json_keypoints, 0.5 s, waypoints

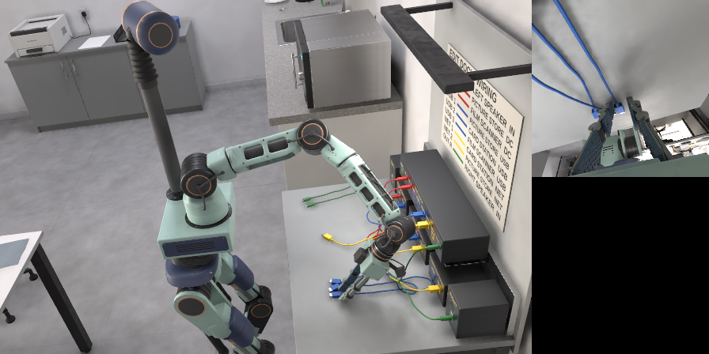R 422 -200 25, -55 6 -83, -10 -99 0, 31. Base. Camera 313 -1231 1160, -6 83 -55, 99 -2 -13
{"arm": {"points": [488.9, -206.4, 124.4, 425.1, -174.3, 24.7, 419.9, -224.7, 24.6]}, "base": [0.0, 0.0, 0.000]}

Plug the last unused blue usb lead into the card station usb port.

{"arm": {"points": [477.7, -208.5, 121.0, 412.0, -191.6, 21.5, 410.0, -211.5, 21.4]}}
